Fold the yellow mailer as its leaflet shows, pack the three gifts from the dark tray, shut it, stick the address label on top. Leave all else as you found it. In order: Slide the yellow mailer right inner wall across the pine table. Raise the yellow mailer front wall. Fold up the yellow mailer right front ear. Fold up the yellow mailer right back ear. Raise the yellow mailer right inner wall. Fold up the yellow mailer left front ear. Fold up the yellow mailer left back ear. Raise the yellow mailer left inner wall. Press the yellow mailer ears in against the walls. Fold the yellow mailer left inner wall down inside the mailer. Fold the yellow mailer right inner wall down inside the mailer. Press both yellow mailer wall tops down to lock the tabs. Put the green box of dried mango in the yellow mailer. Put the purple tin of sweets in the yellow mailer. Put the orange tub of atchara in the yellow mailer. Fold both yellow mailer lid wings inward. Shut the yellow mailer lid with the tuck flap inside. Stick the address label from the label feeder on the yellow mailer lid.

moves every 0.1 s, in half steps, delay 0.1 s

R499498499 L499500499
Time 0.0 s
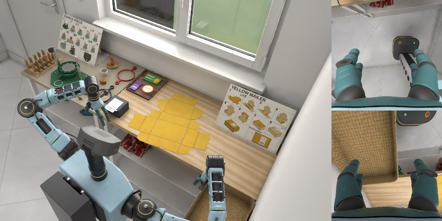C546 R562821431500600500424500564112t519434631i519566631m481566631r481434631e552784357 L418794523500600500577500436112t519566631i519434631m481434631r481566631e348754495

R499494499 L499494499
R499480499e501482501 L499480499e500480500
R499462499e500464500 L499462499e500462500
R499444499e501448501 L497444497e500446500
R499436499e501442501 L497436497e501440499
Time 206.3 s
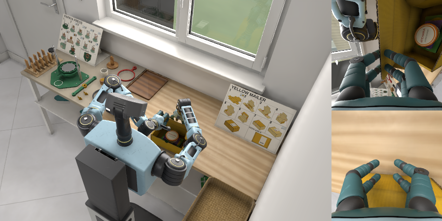C546 R531853566491596525584521451030t518477631i519523631m481523631r481477631e547796476 L509812536545542579479591464000t519501628i519488630m481488630r481501627e440761547

L493522487538500479500t500492496i500521488m500521488r500487493e583482459
L494524489532500482500t500493497i500521489m500520489r500488494e575494462
L494526489521500487500i500520489r500489494e558506467
L494528492t500494497r500490495e540512474
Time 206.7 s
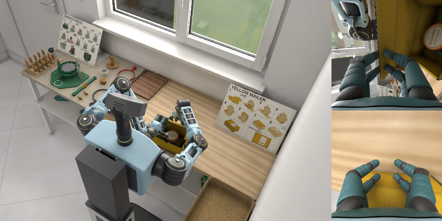C546 R531853565491596525585521451030t518477631i519523631m481523631r481477631e547796476 L508815534549520585490598483000t519501628i519487630m481488630r481501627e453759540

L497530494t500494498m500519490e528510480
L497530494e523506486
L499534499t500495498m500520489r500492496e523510483
L501536501r500493497e521510484
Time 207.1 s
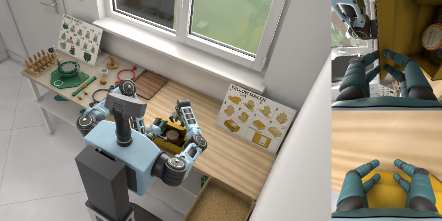C546 R531853565491596525585521451030t518477631i519523631m481523631r481477631e547796476 L507819532550515585492599487000t519501628i519487630m481487630r481501627e457760537

Rm500500499 L501536504e520508486
L504534504i500518491m500519491r500491496e518506487
L503532506m500517492e518508484
R497500497 L504530504e517506486
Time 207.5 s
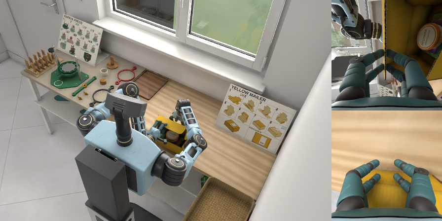C546 R531853565491596525585521451030t518477631i519523631m481523631r481477631e547796476 L507824533550515585492599487000t519503629i519489629m481489629r481503629e461761535

L504522504t500492496i500516492r500488493
hold
L501506501499500501500
Li500515493m500515493r500486492
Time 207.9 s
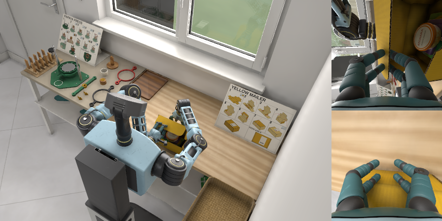C546 R531853565491596525585521451030t518477631i519523631m481523631r481477631e547796476 L507827533550515585493599487000t519504630i519490628m481489629r481504629e463762533

hold
Rm500500501
R500498500
R503494506
R507476507496500493500 Lt500490495i500514494
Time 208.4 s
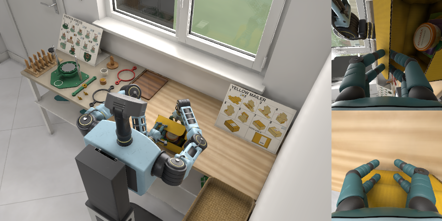C546 R531853565491596525585521451030t518477631i519523631m481523631r481477631e547796476 L507827533550515585493599487000t519504630i519490628m481489629r481504629e463762533

R510444504487500482500
R503420486480500475500
R489408460479502473500
R480424449483502480500
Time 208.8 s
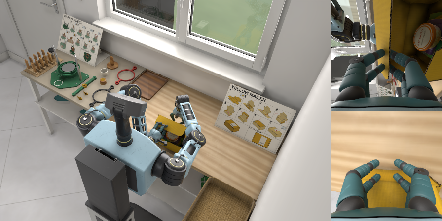C546 R532845565500598518586510450030t518477631i519523631m481523632r481477631e545789480 L507827533550515585493599487000t519504630i519489628m481489629r481504629e463762533

R481456456490500487500
R489486472494500494500
Lm500514494r500485491
hold
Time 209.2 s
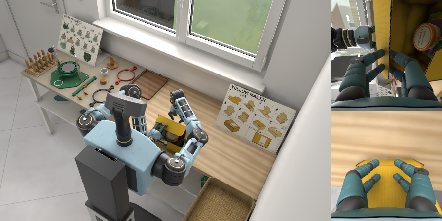C546 R529837559507599513586500450030t518477631i519523631m481523632r481477631e548788478 L507827533550515585493599487000t519504630i519489628m481489629r481504629e463762533

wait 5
Li500513495
hold
hold
L500506500t500495498i500507498m500507498r500492496e503498497
R500500497 L500510500t500501500i500501500m500501500r500501500e508496491
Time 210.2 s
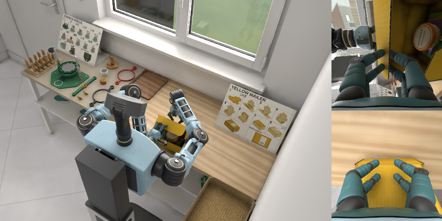C546 R529838558507599512586500449030t518477631i519523631m481523632r481477631e548788478 L507827533550515585493599487000t519504630i519489629m481489629r481504629e463762533

L500514500t500502500i500498500m500498500r500502500e513496487
R500502497 L500514500t500504500i500496500m500496500r500504500e513496487
L499514499497500503500t500514500i500488501m500489501r500513500
L499514496494500503500t500515500i500486501m500486501r500514500
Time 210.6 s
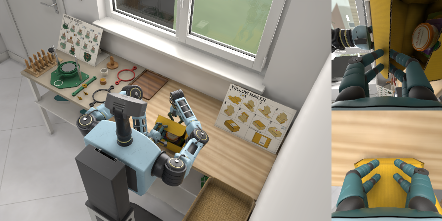C546 R529838558507599512586500449030t518477631i519523631m481523632r481477631e548788478 L507829533550515585492599487010t519510630i519484629m481484629r481509630e465761531

L497512497494500503500i500485501m500485501r500512501
L499510499494500503500t500505501i500488501m500488501r500506501
L500508500493500504500i500492501m500492501
L500506500490500507500e496482501
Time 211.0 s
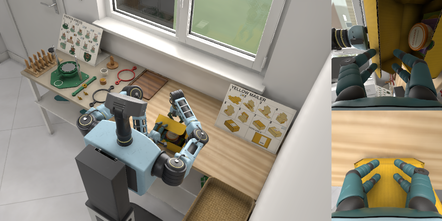C546 R529838558507599512586500449030t518477631i519523631m481523632r481477631e548788478 L507831533549519585491598484038t519521631i519467631m481467631r481520631e465762531

R499500496 L499510499486500509500i500500501m500500501e499476496
R496502493m500500499 L497514497482500510500i500502500m500503500e496472499
R494504492 L496520496477500511500i500504500m500505500e489476506
R493506490 L496522493475500514500i500506500m500507500
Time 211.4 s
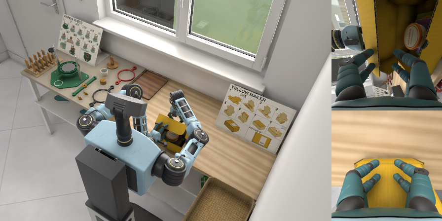C546 R529838558507599513586500450030t518477631i519523631m481523631r481477631e548789478 L507834533548529583486596475040t519521631i519465631m481466631r481521631e464758531

R494508489 L494524492473500516500i500507500m500508500
R493508487 L494524492473500516500i500507500m500508500
R493510487 L493526493473500516500i500506500m500507500
R493512487 L494524494473500516500i500505500
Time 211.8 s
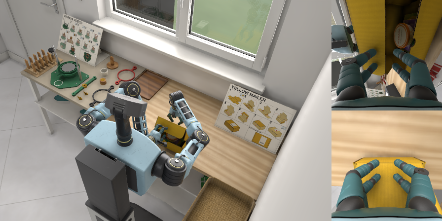C546 R529839557507599513586500449030t518477631i519523631m481523631r481477631e549790477 L506838531545544577478590462033t519521631i519472631m481472631r481521631e461756533

R494512489r500499501 L494524494473500516500m500505500e468498524
R493512490m500500501 L496522496475500514500e465506527
R494512492 L494524494476500513500m500501500
R494512492 L494524494477500511500i500499500
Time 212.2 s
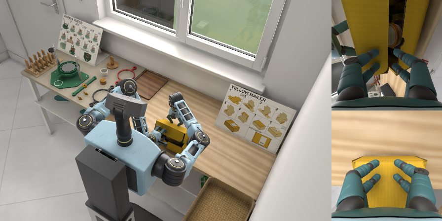C546 R528840555507599513586500449030t518477631i519523631m481523631r481478631e550791477 L505842530541558570470581450028t519521631i519477631m481477631r481521631e456756537

R496514493 L494524494480500511500i500497501m500498500
R496514493r500498500 L496522493482500510500i500496501m500497500
R496514493 L496522493483500509500i500495501m500496500
R496514493 L496522493486500509500i500494501m500495500
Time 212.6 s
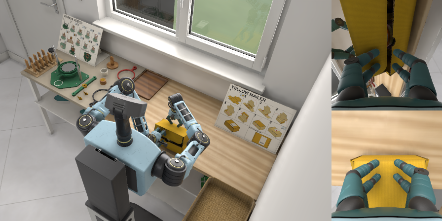C546 R527842555507599512586500449030t518477631i519523631m481523631r481478631e550792476 L504846528537567564466574442028t519521631i519477631m481477631r481521631e454756539

L497516497i500494501
L499508499i500493501m500495501
Li500493501m500495501
Li500493501m500495501
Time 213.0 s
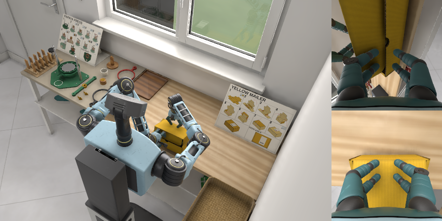C546 R527842554507599512586500449030t518477631i519523631m481523631r481477631e550792476 L503848527536571561464571439030t519521631i519475631m481475630r481521631e453757540

Rr500498501 Li500493501m500495501
Li500493501m500495501
L499500499t500504500i500488501m500490501r500504500
R499508496 L493502490i500487500m500489501
R499512496r500497501 L489504483i500486500m500488501r500504500
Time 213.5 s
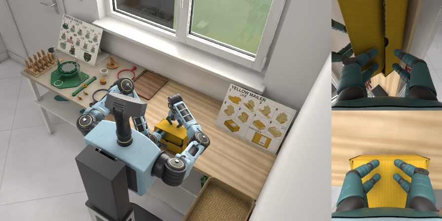C546 R527842554507599512586500449030t518477631i519523631m481523631r481477631e550792476 L503849527535571561464570439037t519524631i519471631m481471631r481523631e453757539

R497516494 L487504479
R497518494 L487502479i500491500m500493500
R497520494 L487498479i500494500
R499518496 L487496479m500501500
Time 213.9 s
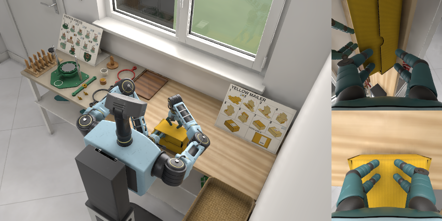C546 R527844554507599512586500449030t518477631i519523631m481523631r481477631e550792476 L501849524536571561464571439047t519525631i519462631m481463631r481525631e455758539

R499516496 L487494479i500506501m500508500
R500514497 L490492482i500512500m500512500
R499516499 L493492484i500514500
R499516499 L494492489
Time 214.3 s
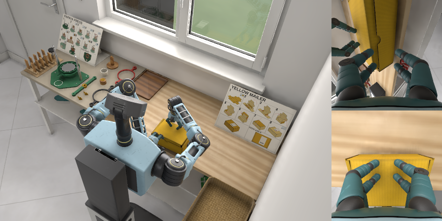C546 R527846553507599512586500449030t518477631i519523631m481523631r481477631e550794475 L499848520536571561464571439040t519525631i519469631m481472632r481525631e456758538

R500516500 L494492492
R500514500 L479484507493500504500
L451472536482500510500
Rm500501501 L428460564473500516500
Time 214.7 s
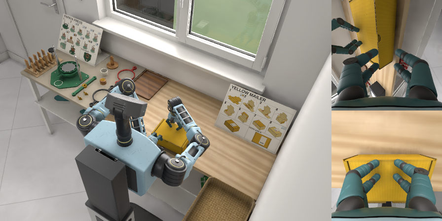C546 R527847553507599512586500450030t518477631i519523631m481522631r481477631e550794475 L496846521534574559462568437035t519525631i519475631m481474631r481525631e452755540

L418458585470500516500
R507490496m500502501 L427462596475500514500e309454539
R520462489e518494490 L440472606480500511500e305500529
R545440477m500502500 L452480616487500507500e316538518
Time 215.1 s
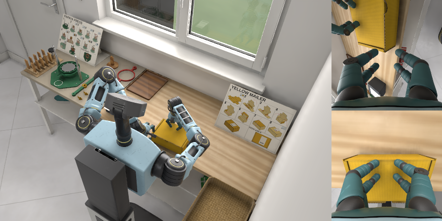C546 R528846553507599512586500450030t518477631i519523631m481523632r481475632e551794474 L484840536528584546457554428034t519525631i519475631m481474631r481525631e422746547

R569438464m500500499r500501500 L459488620493498504500e337558505
R589450453r500502499 L455492619e357568491
R600460447 L441496610e363576476
R604466446 L421498594503500500500e356576458
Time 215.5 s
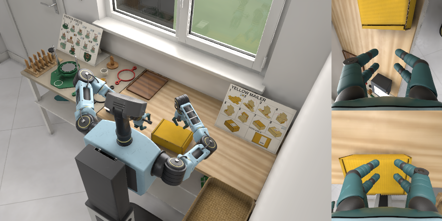C546 R540837547507599513586500450030t518477631i519523631m481523631r481476631e561792468 L476838556526586543457550425034t519525631i519475631m481474631r481525631e395756547

R604466446 L398500571506502497500e348576434
R586472453 L381502548508502497500e353570413
R555482470 L371502536510502496500e362556389
L370504529510502496500
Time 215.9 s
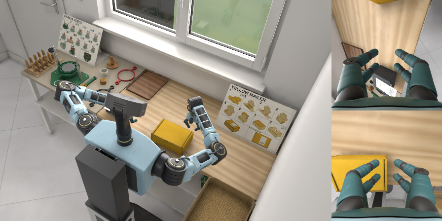C546 R555832539507599513586500450030t518477631i519523631m481523631r481477631e569791459 L459838566528585545456553428034t519525631i519475631m481474631r481525631e370768534

L369504527510502496500
L369506524510500496500
L370504523510500496500
L371502524510500496500
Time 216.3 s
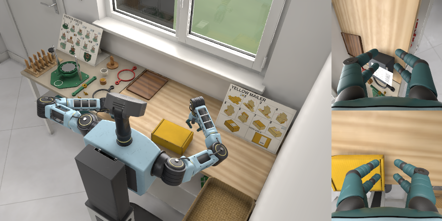C546 R556832539507599512586500449030t518477631i519523631m481523631r481477631e569790459 L437839571532581549458558431034t519525631i519475631m481474631r481525631e354774510

L371502524510502496500
L386506536508502497500
L408510553508502497500
L441510554
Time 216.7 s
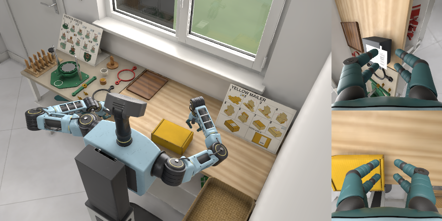C546 R556832539507599512586500449030t518477631i519523631m481523631r481477631e569790459 L418840577534578552458563434034t519525631i519475631m481474631r481525631e349773495

L470506538504500499500
hold
hold
hold
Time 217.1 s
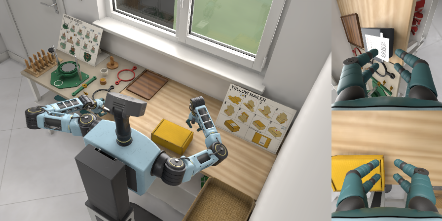C546 R556832539507599512586500449030t518477631i519523631m481523631r481477631e569790459 L414841582535577554458564435034t519525631i519475631m481474631r481525631e349772496

L500498497
L500500500
L506510506
L511520511
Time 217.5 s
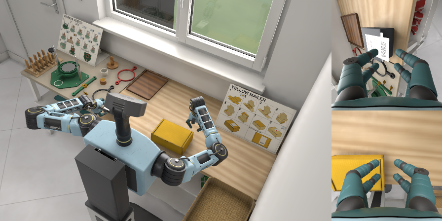C546 R556832539507599512586500449030t518477631i519523631m481523631r481477631e569790459 L414842582535577554459564435034t519525631i519475631m481474631r481525631e349772497

L516528518
L517530520
L516532521501500501500
L516530518
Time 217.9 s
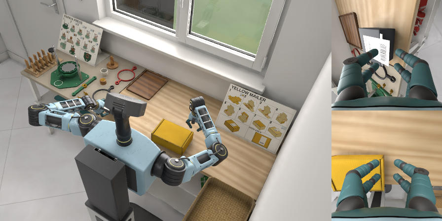C546 R556832539507599512586500449030t518477631i519523631m481523631r481477631e569790459 L416847586535577554458564435034t519525631i519475631m481474631r481525631e351773504

L513520513
hold
hold
hold
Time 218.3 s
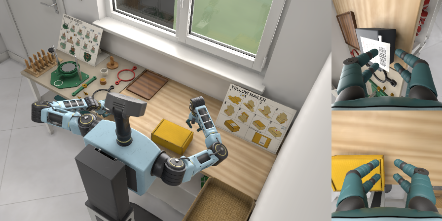C546 R556832539507599512586500449030t518477631i519523631m481523631r481477631e569790459 L418850588535577554458564436034t519525631i519475631m481474631r481525631e353773507

hold
hold
hold
L503498497
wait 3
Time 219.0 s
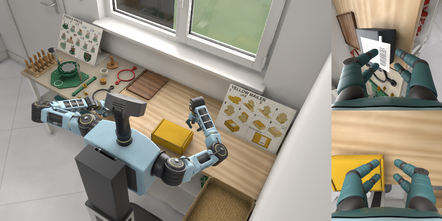C546 R556832539507599512586500449030t518477631i519523631m481523631r481477631e569790459 L418850588535577554458564436034t519525631i519475631m481474631r481525631e353773508

Lt500494500i500505500m500506500r500495500
hold
Lt500494500i500505500m500506500r500495500
Lt500494500i500505500m500506500r500495500
Lt500494500i500505500m500506500r500495500
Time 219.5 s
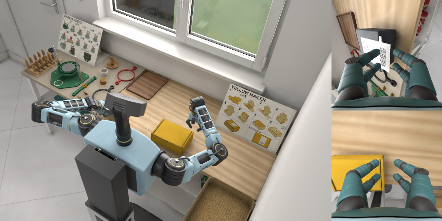C546 R556832539507599512586500449030t518477631i519523631m481523631r481477631e569790459 L418850588535577554458564436024t519519631i519479631m481480631r481520631e353773508

Lt500494500i500505500m500506500r500495500
Lt500494500i500505500m500506500r500495500
Lt500494500i500505500m500506500r500495500
Lt500494500i500505500m500506500r500495500
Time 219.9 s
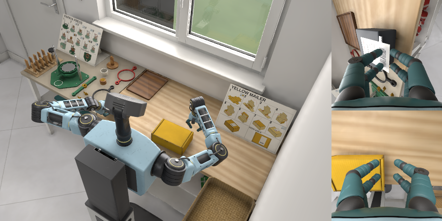C546 R556832539507599512586500449030t518477631i519523631m481523631r481477631e569790459 L418850588535577554458564436011t519512631i519485631m481486631r481515631e353773508

Lt500494500i500505500m500506500r500495500
Lt500495500i500505500m500506500r500495500
Li500500499m500501499r500495500
Lt500498499r500495500
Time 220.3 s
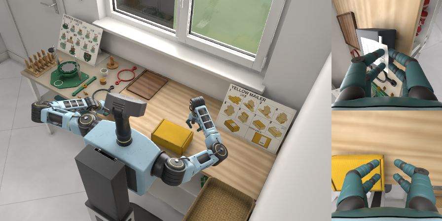C546 R556832539507599512586500449030t518477631i519523631m481523631r481477631e569790459 L418849588535577554458564436004t519508632i519488632m481490632r481511631e353773507

Lr500494500
Lt500494497i500508497m500510496r500494497
Lt500490496i500515495m500516494r500488494
Lt500487494i500520492m500520491r500484491
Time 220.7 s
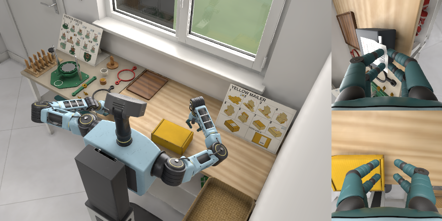C546 R556832539507599512586500449030t518477631i519523631m481523631r481477631e569790459 L418849588534577554458564436002t519506631i519488630m481490631r481508632e353773507

Li500517493
Li500515493m500518492
Li500514494
L503504497
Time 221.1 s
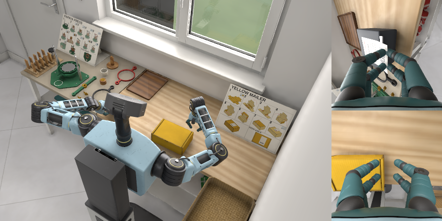C546 R556832539507599512586500449030t518477631i519523631m481523631r481477631e569790459 L418849588535576555458565436000t519505631i519491630m481492631r481507630e353773507

hold
hold
hold
hold
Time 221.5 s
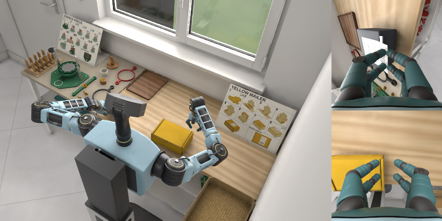C546 R556832539507599512586500449030t518477631i519523631m481523631r481477631e569790459 L418849588535576555458565436000t519505631i519491630m481492631r481507630e353773507

hold
L503504497
hold
L504498499
L506468503
L509432506
L514402508
L521390510
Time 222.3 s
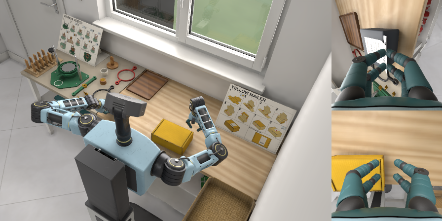C546 R556832540507599512586500449030t518477631i519523631m481523631r481477631e569790459 L419843589534577554458564436000t519503630i519491630m481494631r481505629e352772506

L542398511t500492496i500515493m500516492r500488494
L565412511
L586430507
L599446500
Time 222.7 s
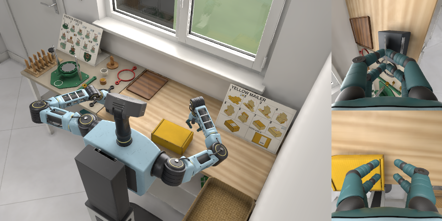C546 R556832539507599512586500449030t518477631i519523631m481523631r481477631e569790459 L426827591535577554458564436000t519503630i519491630m481494631r481505629e354771510

L607464488500498500500
L610478480
L612490470501496499500
L610498466
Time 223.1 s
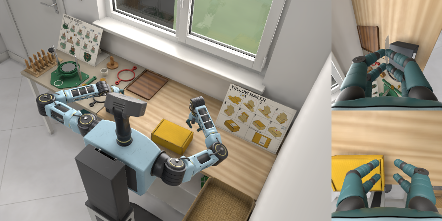C546 R556832539507599512586500449030t518477631i519523631m481523631r481477631e569790459 L444821590534577554459564435000t519503630i519491630m481494631r481505629e361770523

L610502463501496499500
L610502463e575492580
L610502457e585490576
L607502452500498500500e591486568
